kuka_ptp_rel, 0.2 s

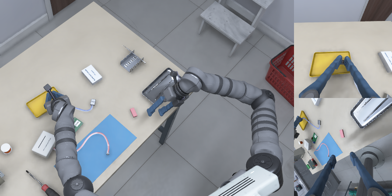R joints 54 55 -45 117 -124 99 -135, 501 -188 140, 19 46 -87, -33 -80 -50, 50. L joints 79 9 -95 38 75 -39 -138, 879 98 47, 73 -15 -67, -21 -98 0, 8. Camera 126 357 1466, 30 -37 -88, -64 -76 10

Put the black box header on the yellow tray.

L: PTP_REL {A1 -0.14, A2 -0.10, A3 0.03, A4 -0.32, A5 0.07, A6 0.20, A7 -0.31}
L: GRIP(0.0)
